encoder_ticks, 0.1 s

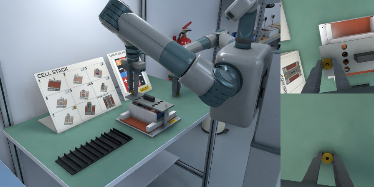R joints 93 61 -104 129 -96 80 -103, 461 -308 867, 0 0 -100, -16 -99 0, 29. L joints 124 14 -125 105 -61 60 152, 554 38 987, 0 0 -100, -98 18 0, 27. Torso joints 667. Base. Camera -142 1063 1510, 49 -77 -40, -84 -54 1
3110,2748,862,3514,958,2961,874,29,3455,2208,623,3241,1356,2731,3780,27,667,0,0,2048

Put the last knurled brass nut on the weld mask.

3149,2734,880,3536,1001,2984,853,19,3453,2208,621,3242,1353,2727,3782,0,667,0,0,2048
